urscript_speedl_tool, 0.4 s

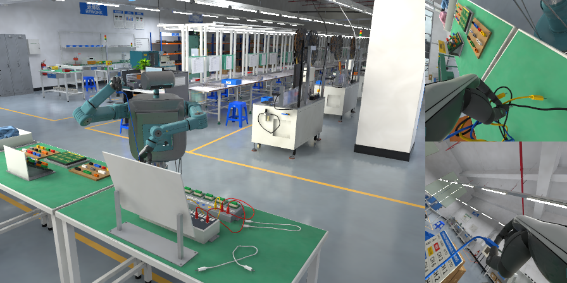R -498 262 1763, 15 58 -80, 11 -82 -57, 0, tips 19 35 106, 19 55 108, 7 45 62. L -378 705 1808, 12 85 -51, 89 -32 -32, 0, tips 15 -35 124, 16 -56 125, 7 -43 72. Base. Camera 832, 0 28 96, 100 -1 0

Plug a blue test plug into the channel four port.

speedl(in_tool([0.000, 0.000, 0.000, 0.00, 0.00, 0.00]), a=5) # right
rq_move(255) # right
set_thumb([0.000, 0.000, 0.000]) # right
set_index([0.000, 0.000, 0.000]) # right
set_middle([0.000, 0.000, 0.000]) # right
speedl(in_tool([0.000, 0.000, 0.000, 0.00, 0.00, 0.00]), a=5) # left
rq_move(255) # left
set_thumb([0.003, -0.009, -0.006]) # left
set_index([0.002, 0.005, -0.004]) # left
set_middle([0.000, 0.000, -0.011]) # left
set_base([0.000, 0.000, 0.000])
